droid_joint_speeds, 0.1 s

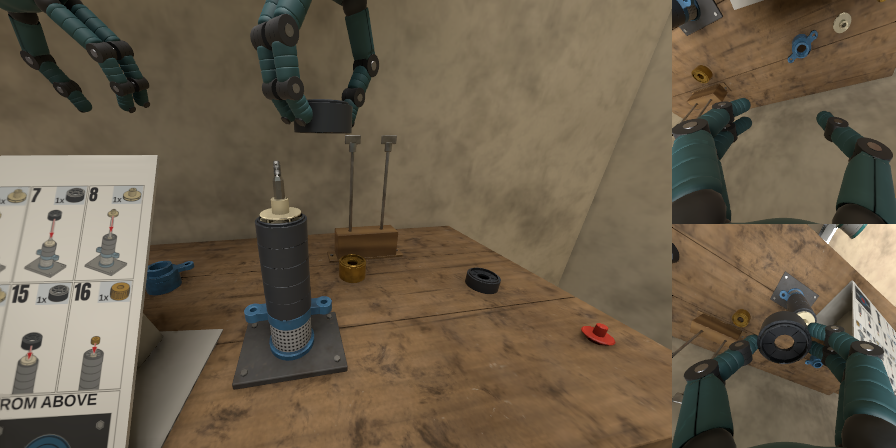R joints 133 57 -85 112 110 -80 -42, 435 -46 308, 9 7 -99, -57 82 1, 50, tips 0 -35 145, 12 33 147, -12 33 147. L joints 101 75 -52 100 90 -87 -63, 580 233 332, 34 -15 -93, 38 93 -1, 73, tips 0 46 145, 12 -44 146, -12 -45 146. Torso joints 410. Base. Head -10 20. Camera 191 -16 279, 92 -16 -35, -17 -99 0

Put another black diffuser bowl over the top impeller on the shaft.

[0.15, -0.58, -0.01, -0.68, 0.09, -0.08, -0.07, 0.72, 0.000, 0.000, 0.000, 0.000, 0.000, 0.000, 0.000, 0.000, 0.000, 0.01, 0.00, 0.00, 0.00, 0.00, -0.01, 0.00, 0.42, 0.000, 0.000, 0.000, 0.000, 0.000, 0.000, 0.000, 0.000, 0.000, -0.002, 0.000, 0.000, 0.00, 0.00, 0.00]
